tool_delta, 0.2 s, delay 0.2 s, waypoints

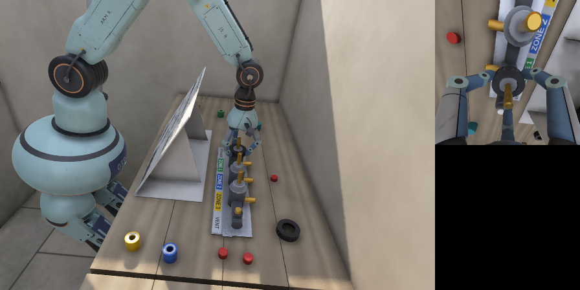R 103 445 693, 0 100 0, -93 0 36, 51, tips 0 -33 146, 31 17 146, -28 17 146. Base. Camera 521, 4 53 85, 100 -8 0

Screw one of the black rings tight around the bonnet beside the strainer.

R500499501500500535485t500517493i476484490m522486490 B499500500
